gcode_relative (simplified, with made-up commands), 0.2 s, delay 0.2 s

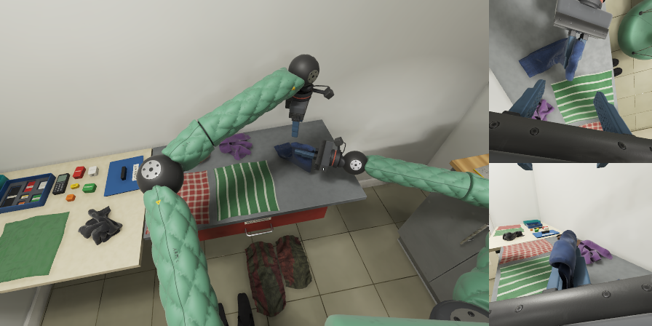R 746 -193 930, 60 80 3, 78 -60 19, 8. L 753 -180 1052, -1 0 -100, -81 59 1, 75. Base. Camera 145 148 1645, 64 -13 -75, -28 -96 -7

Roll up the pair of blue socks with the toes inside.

T1 G91 G1 X0.9 Y1.1 Z1.1 A-8.2 B-12.6 C0.1 S6.6
